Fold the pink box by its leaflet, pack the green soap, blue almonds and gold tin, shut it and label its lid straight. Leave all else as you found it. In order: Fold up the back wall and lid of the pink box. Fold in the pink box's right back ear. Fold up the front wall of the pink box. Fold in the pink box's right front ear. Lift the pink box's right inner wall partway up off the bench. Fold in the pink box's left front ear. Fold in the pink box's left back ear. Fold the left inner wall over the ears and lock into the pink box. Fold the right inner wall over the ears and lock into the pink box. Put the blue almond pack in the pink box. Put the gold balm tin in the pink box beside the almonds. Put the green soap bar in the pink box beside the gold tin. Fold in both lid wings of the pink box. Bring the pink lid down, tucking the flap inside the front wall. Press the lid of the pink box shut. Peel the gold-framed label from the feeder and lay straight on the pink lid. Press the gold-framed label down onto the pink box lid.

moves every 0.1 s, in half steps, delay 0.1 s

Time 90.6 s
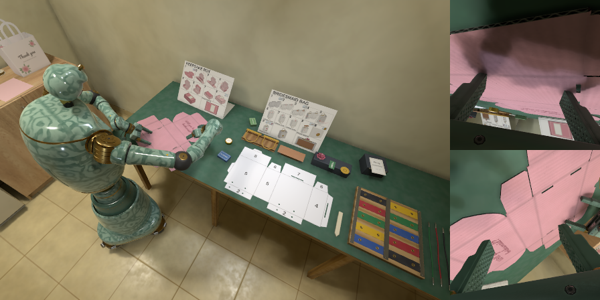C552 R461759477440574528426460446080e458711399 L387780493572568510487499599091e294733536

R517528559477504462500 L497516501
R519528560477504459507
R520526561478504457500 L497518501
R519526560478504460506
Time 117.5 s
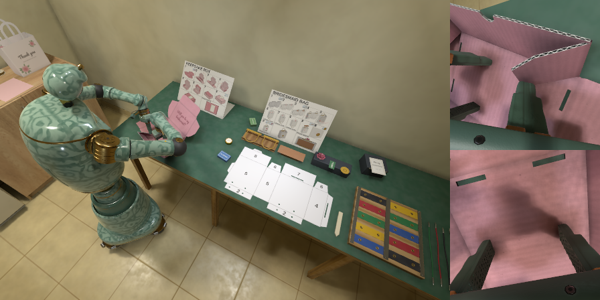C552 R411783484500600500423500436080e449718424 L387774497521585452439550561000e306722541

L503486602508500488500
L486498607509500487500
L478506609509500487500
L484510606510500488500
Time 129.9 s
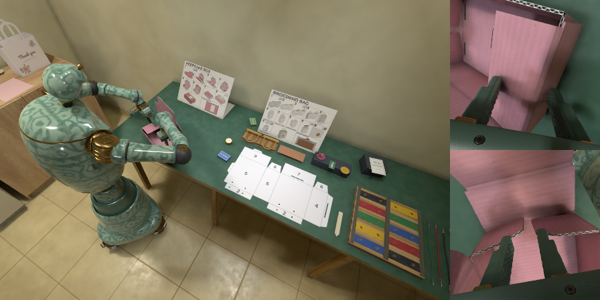C552 R425768468500600501423501436030e458707404 L392768510542585469445551566058e298720543

L509512504535492508500
L508514505535494508497
L507514507536494507500
L507516507537494505495
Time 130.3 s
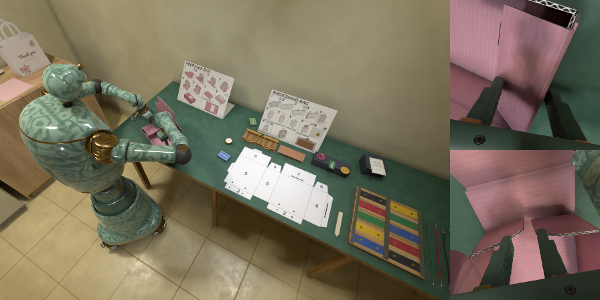C552 R425768468500600501423501436030e458707404 L393771512537593496439528574052e306717543

L507516507537496502500
L509518508536498499493
L507522512534498496500
L508526510530498491490
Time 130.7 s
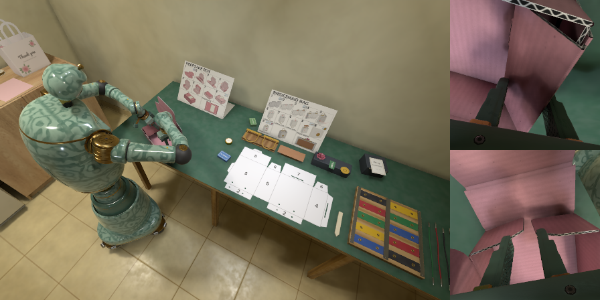C552 R425768468500600501423501436030e458707404 L394774514537590524436506577041e314717541

L504524512522500488491
L502518511513500487479
L495512516
L488504519501500498470
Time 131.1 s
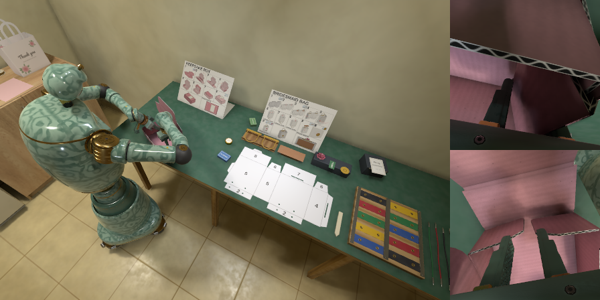C552 R426768468500600501423501436029e458707404 L395777516544582537436500577019e315722538

L494502510
L497500508
L498498506
hold
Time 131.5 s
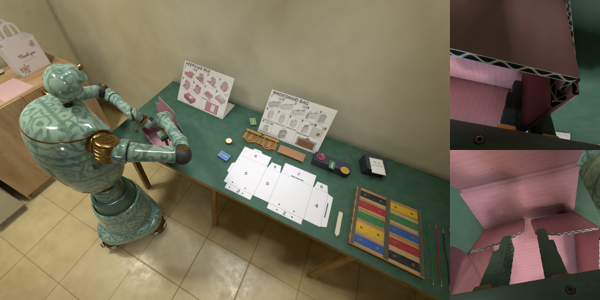C552 R425768468500600501423501436030e458707404 L394777517544582537437499577008e312722539

hold
hold
hold
hold
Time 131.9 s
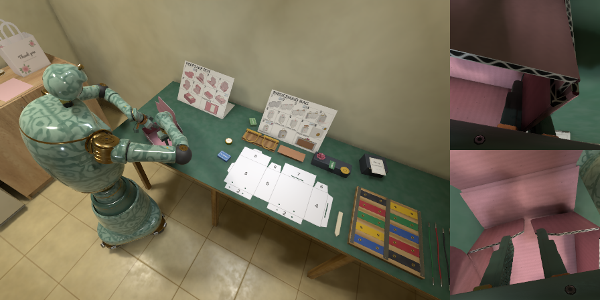C552 R425768468500600501423501436030e458707404 L394777517544582537437499577008e313722539

L498502503498500499509
L500506500
L500514500500500500500
L500524500
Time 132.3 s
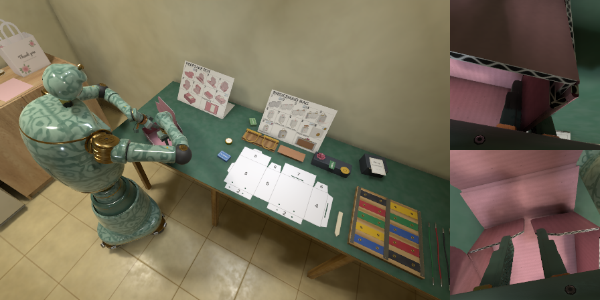C552 R425768468500600501423501436030e458707404 L394777517545581537437499577009e312722539

L500530500
L500532500
L500530500
hold
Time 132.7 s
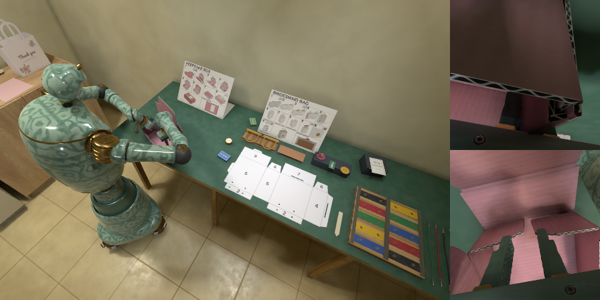C552 R425768468501600501423501436030e458707404 L394779517543582537437499577010e313723538

hold
hold
hold
hold
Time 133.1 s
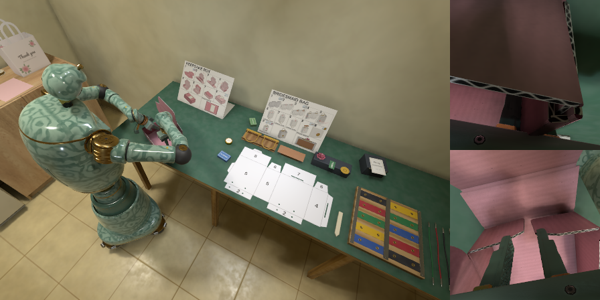C552 R425768468501600501423501436030e458708404 L394779517543582537437499577009e313723538

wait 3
L502524501501500498506
L502526501501500498505
L502528501
L502530501
hold
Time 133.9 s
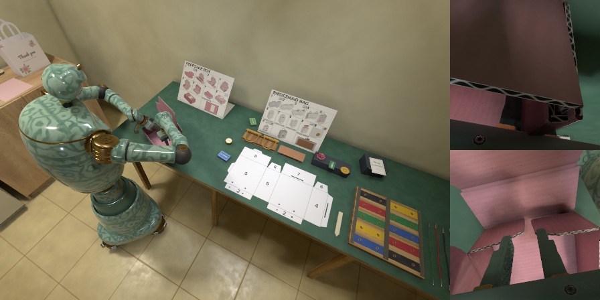C552 R425768468501600501423501436030e458708404 L394780517543583537436499577009e313723538

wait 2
R501516498500500500500 L502526501502500497508
R501516498502500497497 L502524501502500497510
R503516499503500495500 L502520501
R501516498503500495500 L503516502502500497500
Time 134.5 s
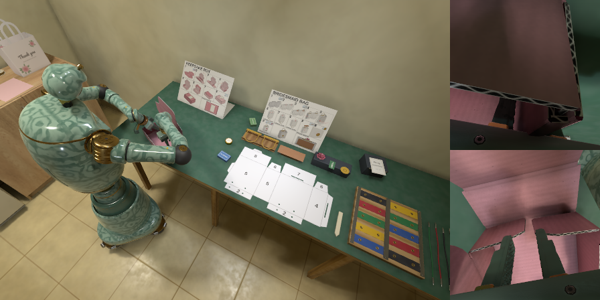C552 R426768468503600503424504436026e458708403 L394780517543583536437499577019e313723538

R503516499503500495500 L502514504
R503516499502500497500 L502514504505500496487
L502516504504500498500
hold
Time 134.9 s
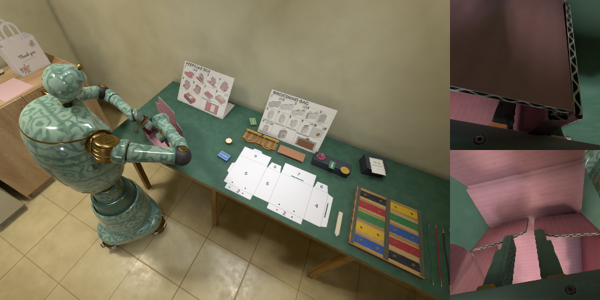C552 R426768468508599507424511436025e458708403 L394780517543583536437499578011e312723538

hold
hold
L502520501
L502522501
L502526501
L502528501
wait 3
L502532501502500497504
L502536501
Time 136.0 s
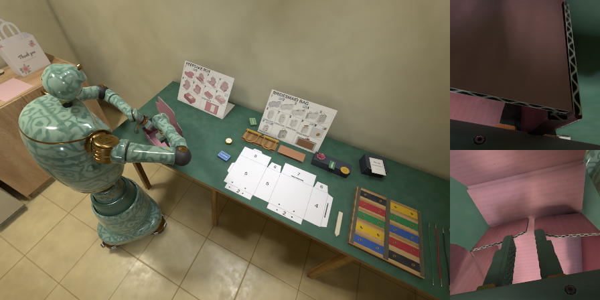C552 R426768468508599508424511436025e458708403 L394780517543583536437499577009e313723538

hold
hold
L502532504
L502532504505500496497
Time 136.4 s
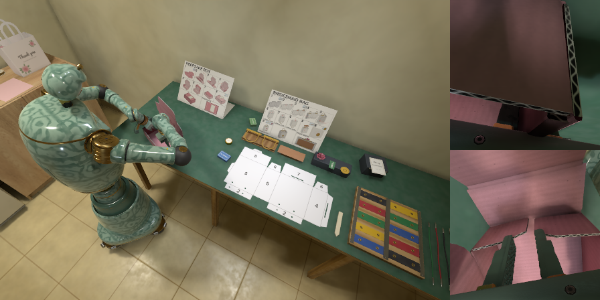C552 R426768468508599508424511436025e458708403 L394780517542584535437500578013e313723538

hold
R501514498497502501500
hold
hold
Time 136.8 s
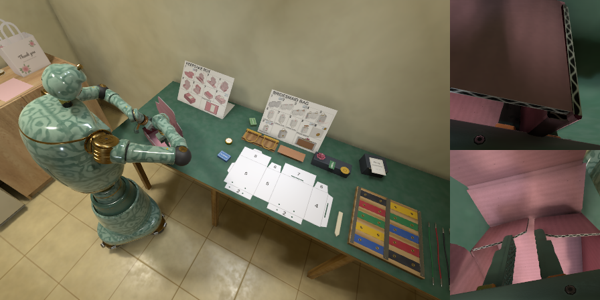C552 R426768468508599508424511436025e458708403 L394780517542584535437499578010e313723538

L502520504
L502510501
L503504499e497504501
R501514498499500502500 L502500497504500493507
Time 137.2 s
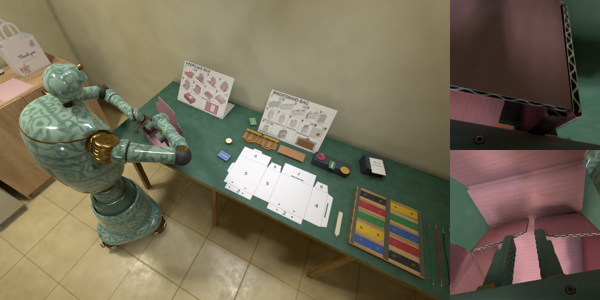C552 R426768468508599507424511436025e458708403 L394780517542584535437499578010e313723538

L503498495
L503498495503500495512
L504498498
L504498498
